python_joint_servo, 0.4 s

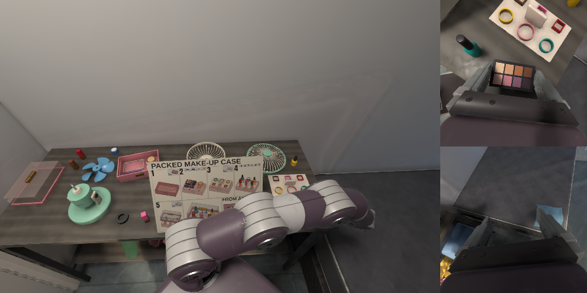R joints 93 -15 33 140 88 47 30, 212 -426 262, 71 -27 -65, -35 -94 0, 94. L joints -34 69 12 59 139 -59 131, 531 23 36, 19 55 -81, 94 -35 -1, 89. Torso joints 726. Base. Head 42 46. Camera 2 51 803, 52 46 -72, 66 -75 0
right.servo_j([1.621, -0.263, 0.574, 2.439, 1.531, 0.815, 0.518])
right.gripper.move(0.094)
left.servo_j([-0.594, 1.200, 0.202, 1.022, 2.422, -1.030, 2.287])
left.gripper.move(0.089)
torso.move(0.726)
base.move(0.000, 0.000, 0.000)
head.move(0.726, 0.803)

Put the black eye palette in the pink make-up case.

right.servo_j([1.620, -0.262, 0.574, 2.438, 1.531, 0.815, 0.519])
left.servo_j([-0.594, 1.157, 0.201, 1.048, 2.429, -1.045, 2.275])
left.gripper.move(0.079)
